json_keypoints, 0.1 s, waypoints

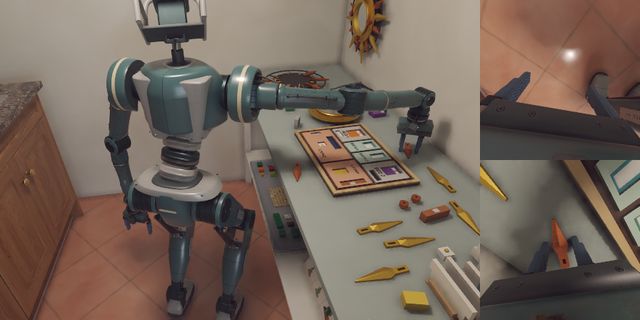R 284 -769 812, 1 0 -100, 4 100 0, 44. L 96 375 295, -1 1 -100, 0 -100 -1, 110. Base. Camera -957 -507 1532, 79 26 -56, 28 -96 -4
{"right": {"points": [282.8, -769.4, 932.2, 282.4, -801.0, 812.1, 284.7, -737.4, 812.2]}, "left": {"points": [96.5, 373.6, 414.8, 95.7, 310.0, 294.1, 95.5, 439.9, 295.5]}, "base": [0.0, 0.0, 0.000]}

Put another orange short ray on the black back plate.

{"right": {"points": [282.7, -769.6, 933.0, 282.8, -788.7, 813.0, 284.2, -750.1, 813.1]}, "left": {"points": [96.4, 373.5, 414.7, 95.6, 309.8, 294.0, 95.4, 439.8, 295.4]}, "base": [0.3, 0.0, 0.000]}
